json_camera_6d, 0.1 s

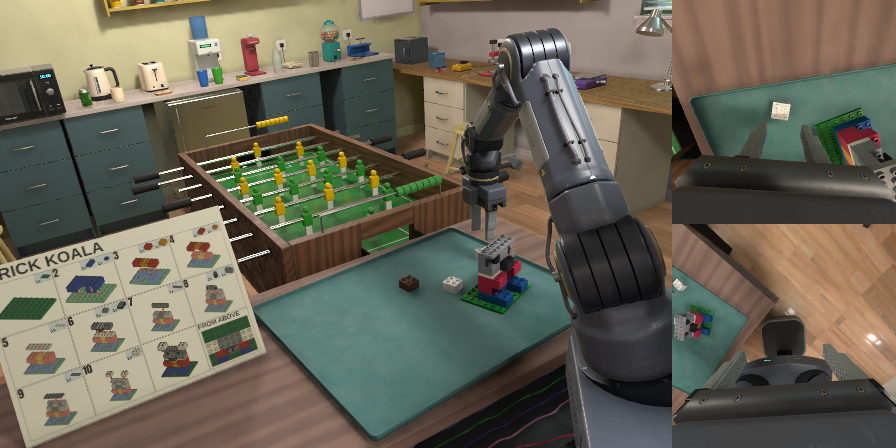R 665 -180 872, 10 91 41, 96 3 -29, 110. L 340 14 1243, 10 91 41, 31 36 -88, 48. Base. Camera 642, -10 -91 -41
{"right": {"position": [0.665, -0.180, 0.872], "rotation": [0.277, -0.423, 0.863, 0.955, 0.027, -0.294], "gripper": 0.110}, "left": {"position": [0.340, 0.014, 1.243], "rotation": [0.946, -0.211, 0.247, 0.310, 0.362, -0.879], "gripper": 0.048}, "base": [0.000, 0.000, 0.000]}

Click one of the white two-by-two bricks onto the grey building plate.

{"right": {"position": [0.666, -0.180, 0.872], "rotation": [0.277, -0.423, 0.862, 0.956, 0.028, -0.294], "gripper": 0.110}, "left": {"position": [0.343, 0.031, 1.259], "rotation": [0.954, -0.203, 0.219, 0.282, 0.374, -0.884], "gripper": 0.048}, "base": [0.000, 0.000, 0.000]}
